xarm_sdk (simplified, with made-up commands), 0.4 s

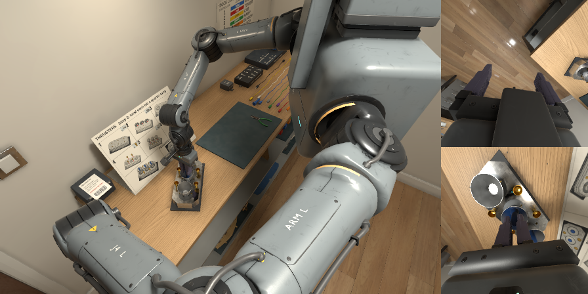R 431 -88 114, 0 1 -100, 88 -47 0, 15. L 481 374 269, 0 0 -100, 0 -100 0, 94. Base. Camera 249 529 951, 5 -67 -74, -100 -7 0
right.set_servo_cartesian([430.6, -88.4, 114.2, -180.0, -0.5, 61.8])
right.set_gripper_position(133)
left.set_servo_cartesian([480.7, 374.1, 269.3, 180.0, 0.0, 0.0])
left.set_gripper_position(850)
base.move(0.0, 0.0, 0.0)

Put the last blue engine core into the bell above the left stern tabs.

right.set_servo_cartesian([430.4, -88.4, 116.2, -180.1, -0.7, 61.8])
right.set_gripper_position(231)
left.set_servo_cartesian([480.4, 373.9, 269.3, 180.0, 0.0, 0.0])
base.move(-0.1, -0.1, 0.0)
